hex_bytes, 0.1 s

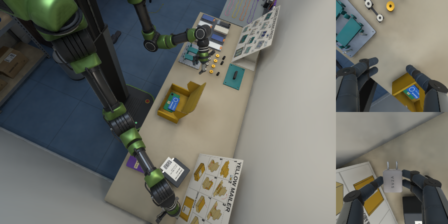R 70 935 -161, -5 97 -23, -74 12 66, 35, tips 0 -25 145, 12 28 147, -12 27 146. L 268 885 660, 0 100 0, 34 0 -94, 60, tips 0 39 146, 12 -38 147, -12 -38 147. Base. Camera 1887, 7 93 36, 100 -8 0

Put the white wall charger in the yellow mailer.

7838A07818317E2713D6680080080080080080080080080080080080080080080085F800800800800800800800800800800800800
